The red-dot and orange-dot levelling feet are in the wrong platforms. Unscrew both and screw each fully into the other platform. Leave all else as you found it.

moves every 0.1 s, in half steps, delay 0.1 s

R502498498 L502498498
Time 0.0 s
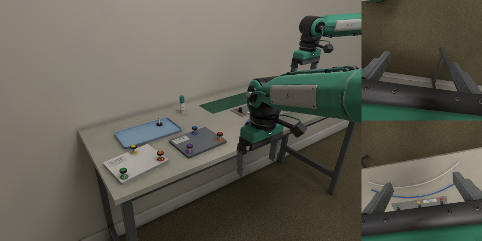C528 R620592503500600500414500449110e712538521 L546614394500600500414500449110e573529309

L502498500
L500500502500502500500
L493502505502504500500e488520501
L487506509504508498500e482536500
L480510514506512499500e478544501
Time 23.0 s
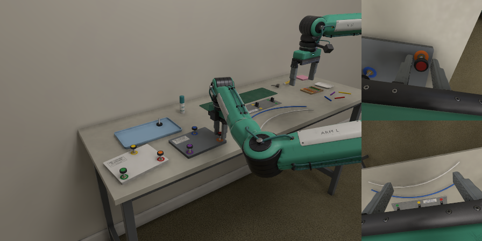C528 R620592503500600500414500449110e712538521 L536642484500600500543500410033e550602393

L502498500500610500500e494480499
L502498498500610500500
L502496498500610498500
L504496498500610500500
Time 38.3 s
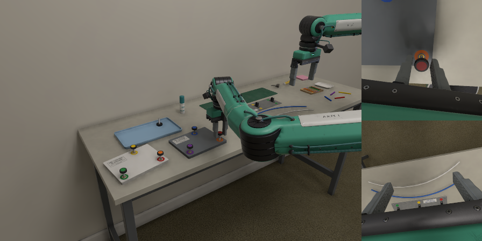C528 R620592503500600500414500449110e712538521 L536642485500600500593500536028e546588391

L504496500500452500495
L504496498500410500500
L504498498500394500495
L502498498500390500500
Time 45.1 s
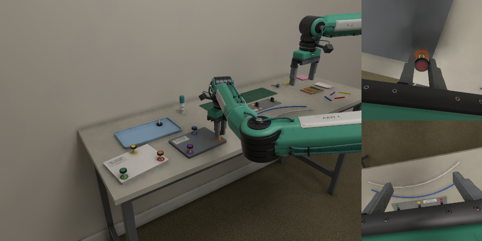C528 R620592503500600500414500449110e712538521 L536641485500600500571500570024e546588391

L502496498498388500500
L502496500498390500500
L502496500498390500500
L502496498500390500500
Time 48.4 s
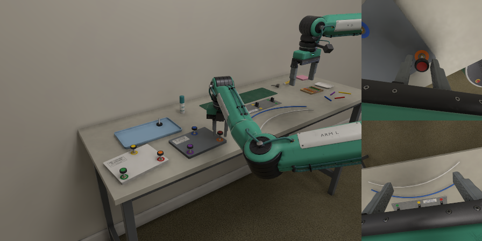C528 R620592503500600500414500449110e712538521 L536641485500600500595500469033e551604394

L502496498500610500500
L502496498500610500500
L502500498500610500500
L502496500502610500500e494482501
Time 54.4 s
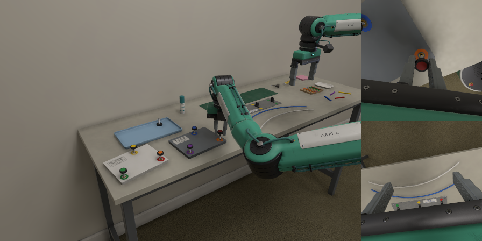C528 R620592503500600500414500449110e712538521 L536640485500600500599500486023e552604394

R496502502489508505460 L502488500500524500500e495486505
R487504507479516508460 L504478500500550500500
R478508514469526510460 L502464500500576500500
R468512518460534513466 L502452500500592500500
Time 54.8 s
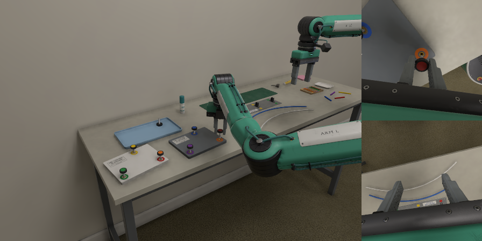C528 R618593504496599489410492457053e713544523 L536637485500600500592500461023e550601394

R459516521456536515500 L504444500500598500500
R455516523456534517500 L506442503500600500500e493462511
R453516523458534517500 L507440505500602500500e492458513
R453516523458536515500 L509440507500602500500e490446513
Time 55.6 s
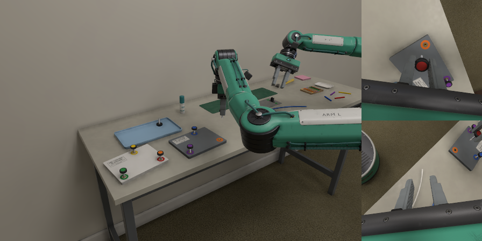C528 R597600514457570444410464523030e712571526 L538614489501600500468500405023e547582399

R449518520458534515500 L528462538502602500500e511468544
R450518518458534517500 L531472542502600500500e515480546
R450520518456536517500 L533482544502602502500e516480550
R450522516456536515500 L535486546500602502500
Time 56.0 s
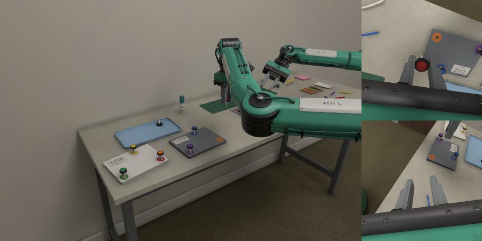C528 R587603518438548438422466553030e711582525 L543608496501600500416500445023e549577406

R450522512458536517500 L535492546500600500500
R453524507458536517500 L535496548502600500500
R457522503458536515500 L535500546502602500500
R464520500458536515500 L535504546502602500500
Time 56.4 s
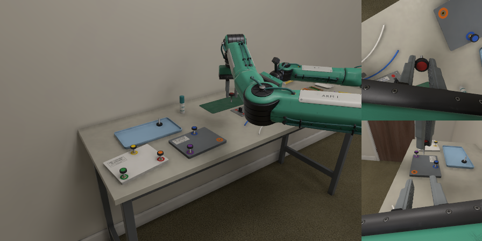C528 R576609522418521446443481580030e709598520 L550606507500600500402500518023e553574415

R474514497466528512500 L533506542502600500500e525492545
R484508498477520509500 L528506536502598502500e522488539
R494500497487510507500 L521506525502580502500
L514506516500556500500
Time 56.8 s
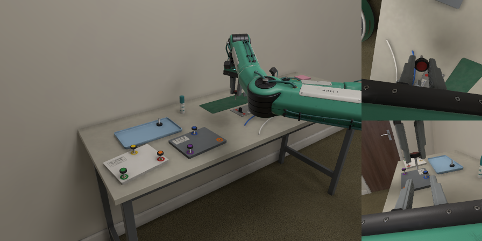C528 R569613522407502462462499593030e709611515 L557608516500600500440500580023e558572424

L507504507500528500500
hold
hold
L502496498500500500500
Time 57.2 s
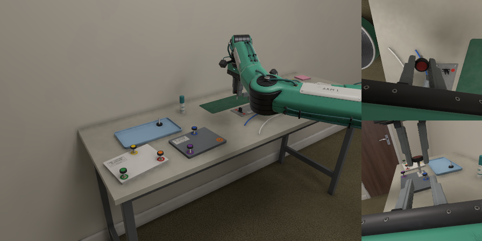C528 R569613522407500463463500593030e709612514 L558609518500600500463500593023e559573426

hold
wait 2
R504496498
R504494496
hold
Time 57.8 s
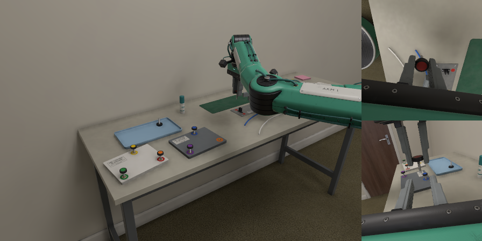C528 R569613522407500463463500593030e709612514 L558609518500600500463500593023e559572426

R504496498
hold
hold
R495496495500502500492
R483496490
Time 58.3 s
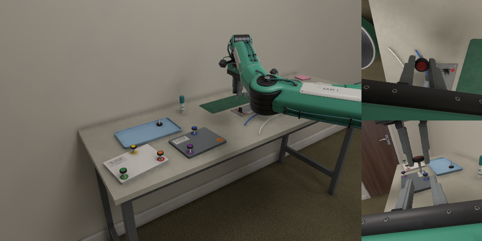C528 R568612522407500464464500593029e709612514 L558609518500600500463500593023e559572426

R470494482
R458492477
R454492477
R458492479
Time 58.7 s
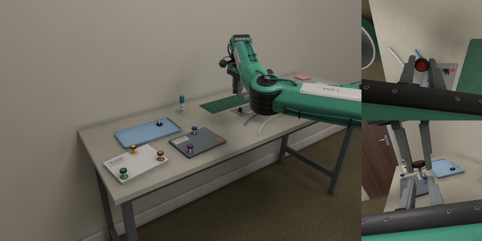C528 R561612518407500464464500593022e703611511 L558609518500600500463500593023e559572426

R470494482
R483496488
R495496493
R500496498
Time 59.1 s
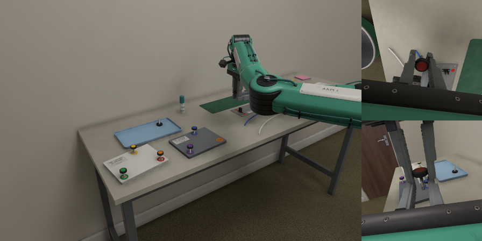C528 R555611515407500464464500593022e696609507 L558609518500600500463500593023e559572426

hold
hold
R504500500500500500493
R502502502
R502500500500500500493
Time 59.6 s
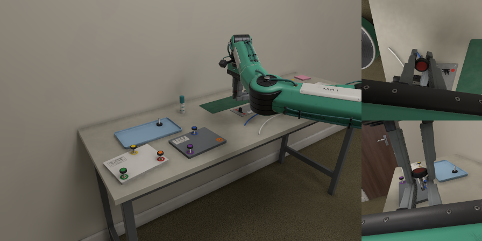C528 R554611516407500464464500593015e695609507 L558609518500600500463500593023e559572426

R502498498500500500494
R504498498502500500496
R504496498502500500497
hold
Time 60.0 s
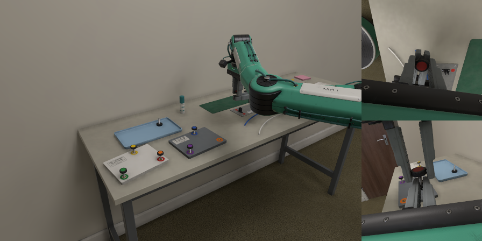C528 R554612516407500464464500593005e695609507 L558609518500600500463500593023e559572426

hold
R504498498500498500497
R504498498500500500504
hold
hold
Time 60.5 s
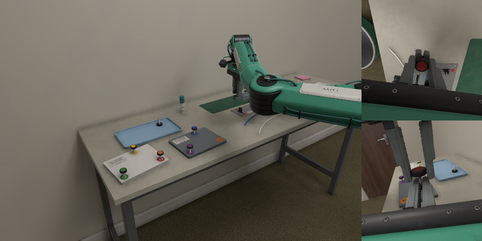C528 R554612516407500464464500593004e695609507 L558609518500600500463500593023e559572426

hold
hold
hold
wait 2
L502498498500500500518
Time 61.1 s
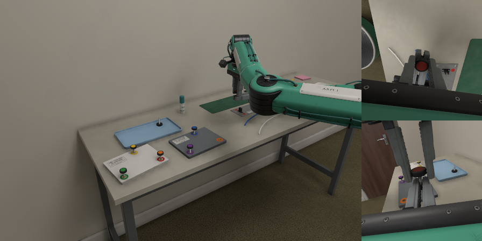C528 R554612516407500464464500593005e695609507 L558609518500600500463500593023e559573426

hold
hold
hold
L504494498
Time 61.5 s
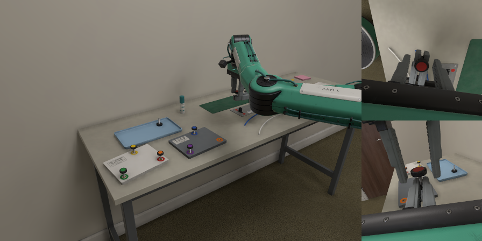C528 R554612516407500464464500593005e695609507 L558609518500600500463500593041e559573426

L502482498500504500500
L497466494500510500500
L477458477500514502500
L453458458500516502500
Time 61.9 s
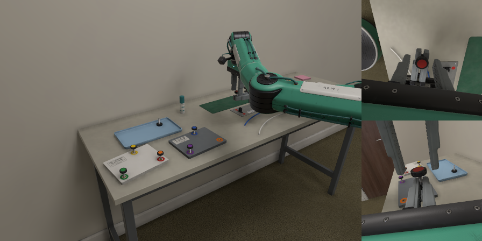C528 R555612516407500464464500593005e695609507 L556603516500600500469500595041e558570425

R502496498 L432468444500516500500
L421482434500518500500e472488446
L419492432500518500500
L419496434500518500500
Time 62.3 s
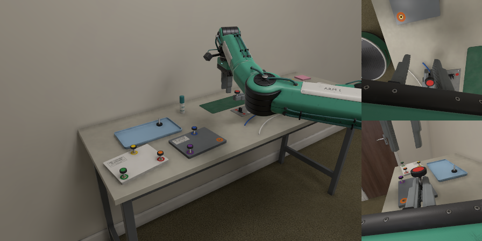C528 R554612516407500464464500593005e695609507 L539599503500600500482500598041e552567413

L419504434500518500500
L419506434500516500500
L419510432500516500500
L421512432500518500500
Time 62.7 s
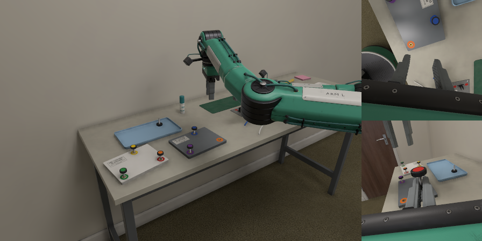C528 R554612516407500464464500593005e695609507 L521601489501600500495500600041e547569402

L421514432500518502500
L421518434500516502500e490500467
L421522434502516502500e491500471
L421524436502518500500e494504479
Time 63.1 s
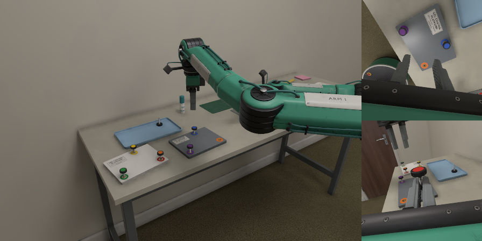C528 R554612516407500464464500593005e695609507 L505605477500600500507500600041e545569395

L421530436500518500500e497504490
L423534437500516502500
L429540439500516502500
L434550442500518502500
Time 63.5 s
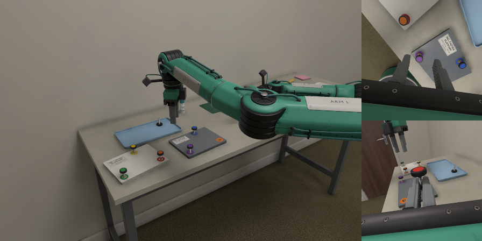C528 R554612516407500464464500593005e695609507 L485614462501600500521500598041e544571389

L443554451500518502500
L456554463500516502500
L473544475500514502500
L488532486500510502500
